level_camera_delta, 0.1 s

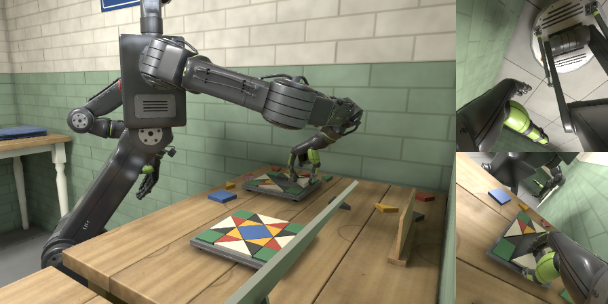R 221 270 908, 0 100 0, -81 0 59, 30, tips 15 23 124, 24 68 125, 6 69 125, -10 43 56, -22 42 51. L -353 380 1166, -77 46 -43, -29 -87 -41, 96, tips 15 12 123, 21 -106 124, 4 -106 125, -13 -107 122, -28 -104 102. Base. Camera 1135, 0 21 98, 100 0 0

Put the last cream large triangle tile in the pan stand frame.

R500505500500500500485t500509498i499497499m500493498r500499500l501500501 L500500500500500500500 B500500500
